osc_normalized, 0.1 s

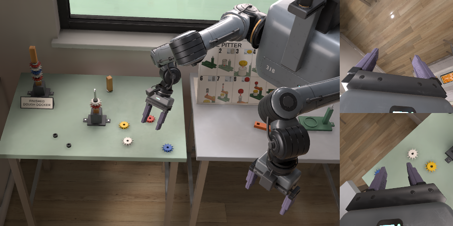R 387 -353 98, 55 12 -83, 21 -98 0, 55. L 593 245 461, 0 0 -100, 0 100 0, 94. Base. Camera 1263 458 1390, -54 -44 -72, -69 72 7

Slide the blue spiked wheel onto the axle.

[-0.019, 0.137, -0.063, -0.005, 0.019, 0.089, -0.18, 0.000, 0.000, 0.000, 0.000, 0.000, 0.000, -1.00, 0.000, 0.000, 0.000]
